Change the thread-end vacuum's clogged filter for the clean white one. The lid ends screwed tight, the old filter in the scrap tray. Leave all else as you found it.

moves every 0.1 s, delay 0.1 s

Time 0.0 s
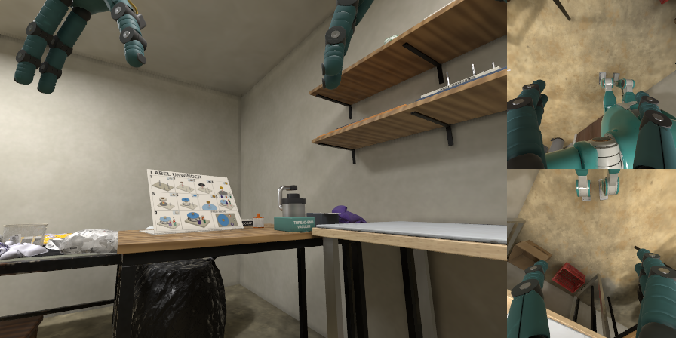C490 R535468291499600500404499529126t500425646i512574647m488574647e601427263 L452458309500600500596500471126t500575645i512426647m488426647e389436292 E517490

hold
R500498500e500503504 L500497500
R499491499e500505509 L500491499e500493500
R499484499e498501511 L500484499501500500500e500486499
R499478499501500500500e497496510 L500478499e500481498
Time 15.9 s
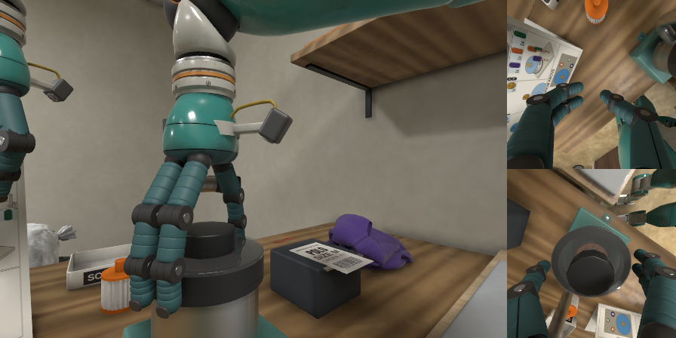C500 R489519306500600500456500410122t500429645i512569646m488569646e557460276 L434502308500600500596500471024t500521646i512480646m488480646e371450267 E517500

R500500499501558500500
R499500499501558501500e500493499
R500500499501557501500
R500500499501557500500
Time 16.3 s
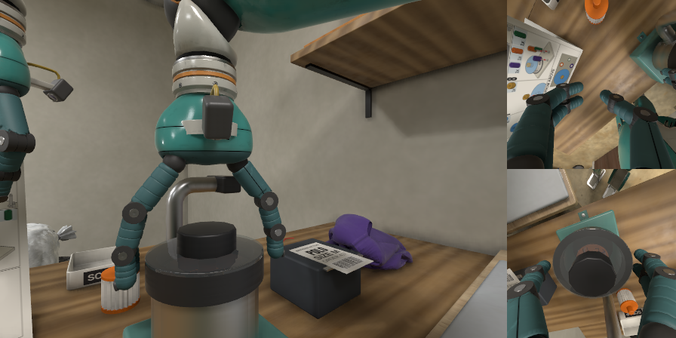C500 R489519306500600500403500475122t500430645i512569646m488569646e556457276 L434502308500600500596500471024t500521646i512480646m488480646e371450267 E517500

R500499500501557501500e498491498
R500500500502557501500
R500500500501558501500
R499501500501558501500e497492498
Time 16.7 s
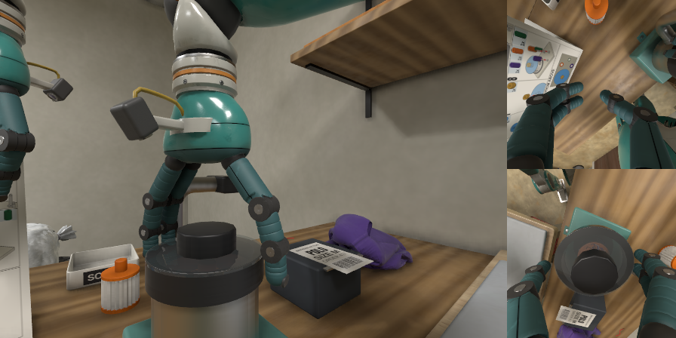C500 R489519305500600500418500557122t500430645i512569646m488569646e556454275 L434502308500600500596500471024t500521646i512480646m488480646e371450267 E517500

R499499500501557500500
R499499500501557501500
R499500501501557501500e497491497
R500500501501556501500
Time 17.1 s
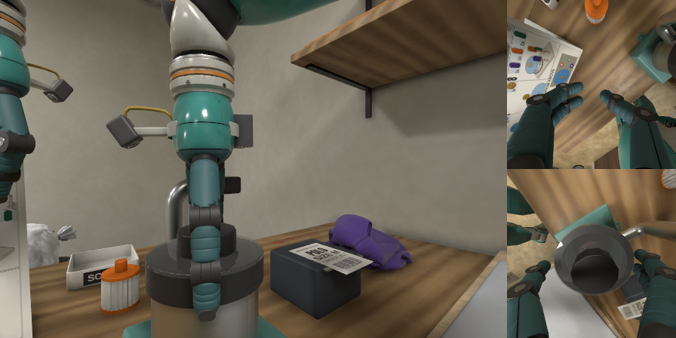C500 R488519305500600500491500600122t500430645i512569646m488569646e555451274 L434503308500600500596500471024t500521646i512480646m488480646e371450267 E517500

R499500501501554501500t500505500i500495500m500495500
R500500501501547501500t500512500i500487500m500487500e496490497
R500499501501538500500t500512500i500487500m500487500
R500499500501525500500t500509500i500489500m500489500
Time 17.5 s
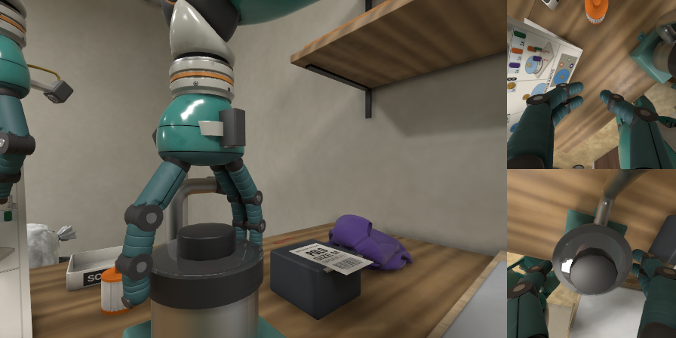C500 R488519306500600500564500577111t500435646i512563646m488563646e553446273 L434503308500600500596500471024t500521646i512480646m488480646e371450267 E517500

R499500499500511501500t500502501i500497501m500496501
R499500499499494500500t500509503i500489502m500489502
R499500499499478500500t500520503i500481502m500481502
R499500499500464500500t500525502i500477501m500478501
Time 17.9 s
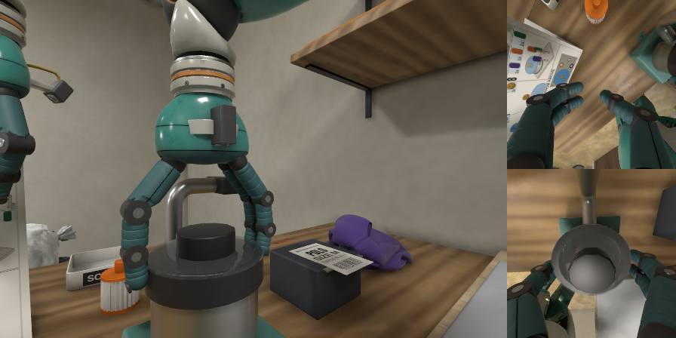C500 R488519306500600500577500564103t500439646i512560646m488559646e553446272 L434503308500600500596500471024t500521646i512480646m488480646e371450267 E517500

R500501498499454499500t500526500i500474500m500475500e503506502
R500501498499448499500t500526500
R500501498499444499500
R500501497499441499500e503510503
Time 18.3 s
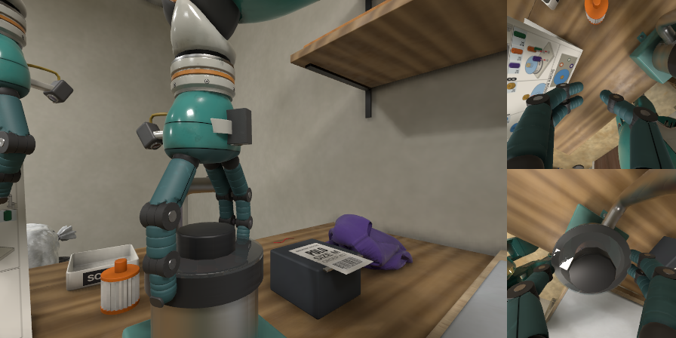C500 R488518306500600500525500597100t500441646i512559646m488558646e554448274 L434503308500600500596500471024t500521646i512480646m488480646e371450267 E517500

R500501497498441499500
R500501497498441499500
R501501497498441499500e502508502
R501501497498441498500
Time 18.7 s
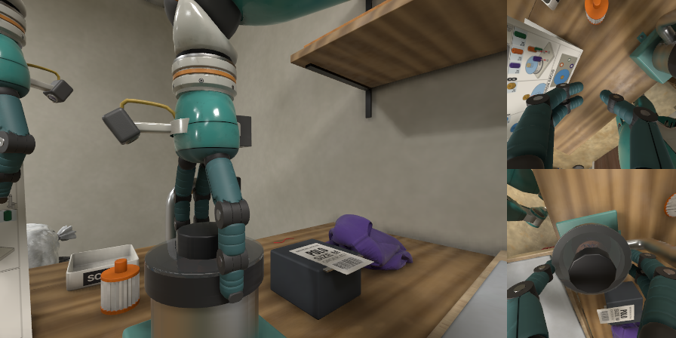C500 R489518306499600501443499582100t500441646i512559646m488559646e556453275 L434503308500600500596500471024t500521646i512480646m488480646e371450267 E517500

R501501497498441498500
R501501497498441498500e499509503
R501501497498441497500
R501501497498441497500e497506502
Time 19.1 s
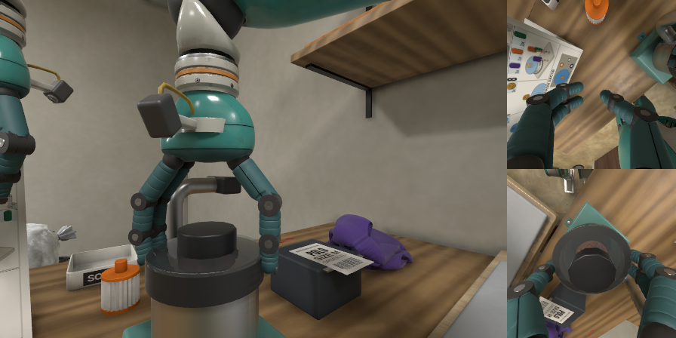C500 R489518306498600501400498509100t500441646i512559646m488559646e557456275 L434503308500600500596500471024t500521646i512480646m488480646e371450267 E517500

R501502498499441497500
R502502498499441497500
R502501498500442497500e497504501
R502501498500442497500
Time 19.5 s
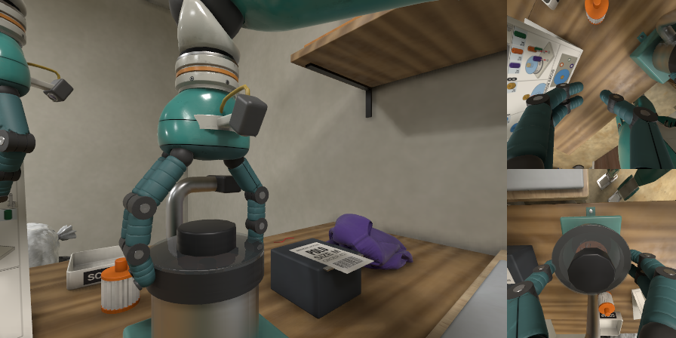C500 R488518306498600499429498430101t500440646i512559646m488558646e557459276 L434502308500600500596500471024t500521646i512480646m488480646e371450267 E517500

R501501499500441497500
R501500499501443497500e497502500
R501500499501446498500
R501500500501454499500
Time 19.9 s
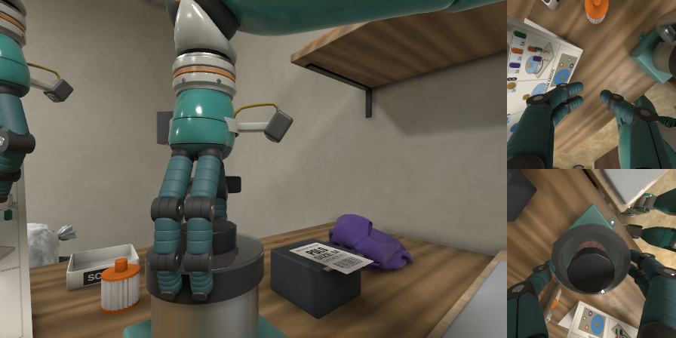C500 R488518306499600499506499400101t500439646i512558646m488557646e556461277 L434503308500600500596500471024t500521646i512480646m488480646e371450267 E517500

R501499500501463500500
R501499500501474500500
R500499500500485499500e500497500
R500499500500493499500
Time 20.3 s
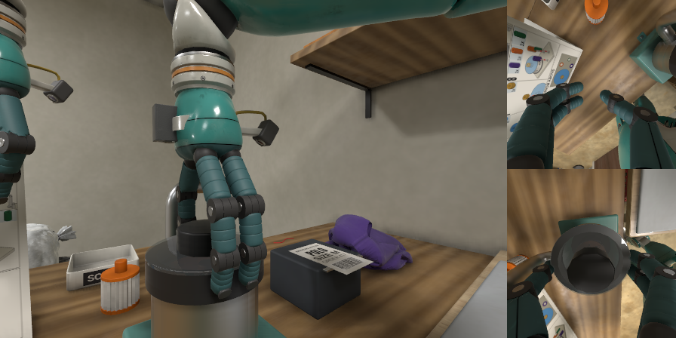C500 R488518306499600499558500419101t500439646i512558646m488557646e556463277 L434503308500600500596500471024t500521646i512480646m488480646e371450267 E517500

hold
hold
hold
R500497500 L505501500
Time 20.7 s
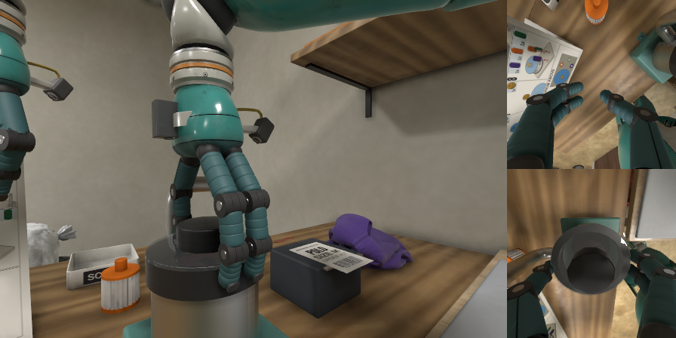C500 R488517306500600500563499422101t500439646i512558646m488557646e556461277 L434502308500600500596500471024t500521646i512480646m488480646e371450267 E517500

R502493501500501500500 L511502500
R509486502500503500500 L520502499
R517481504500505501500 L530503499
R527480510500508501500 L541505499
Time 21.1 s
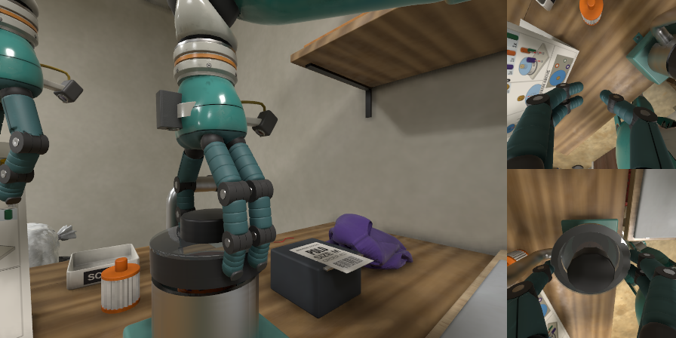C500 R490514307501600500561499421101t500439646i512558646m488557646e557460277 L439503308500600500596500471024t500521646i512480646m488480646e374450271 E517500

R536483516500512500500 L549507498
R541490523500514500500 L554507498e537501541
R542496529500514500500 L555507499
R542501533500514500500e514500497 L554507498
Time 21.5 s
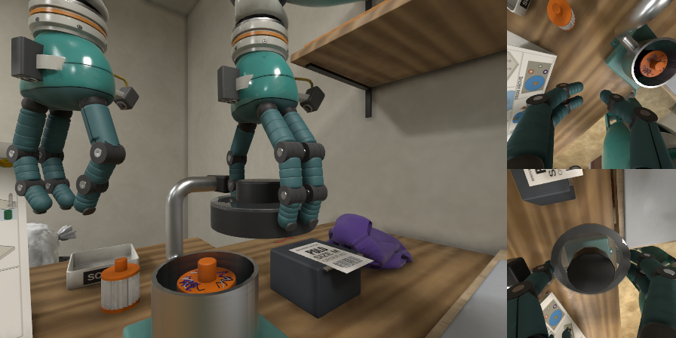C500 R504507313500600500548500412101t500439646i512558646m488557646e567457275 L459505307499600500596501471024t500521646i512480646m488480646e387451288 E517500

R540505535500515500500e509501498 L551507498500500499500
R536505533501513500500 L543505499
R531505528501511499500 L534504498
R521503520501508499500 L523503499
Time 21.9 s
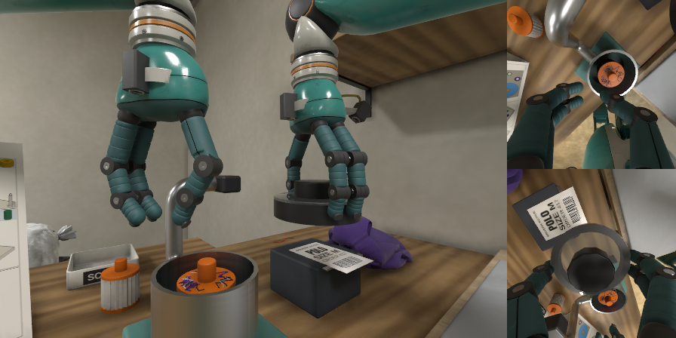C500 R522509328499600499528499404100t500439646i512558646m488557646e571458274 L481508306499600499596500471024t500521646i512480646m488480646e406453302 E517500

R512502512501505500500 L514502500
R505500505 L506501499
hold
hold
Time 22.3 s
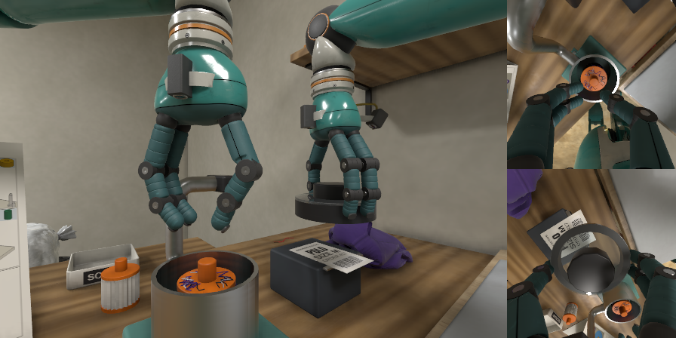C500 R528510334500600500520500402100t500439646i512558646m488557646e571460274 L488509306500600500596500471024t500521646i512480646m488480646e413453305 E517500

hold
R500500500 L501503501
L502507501
L503512501
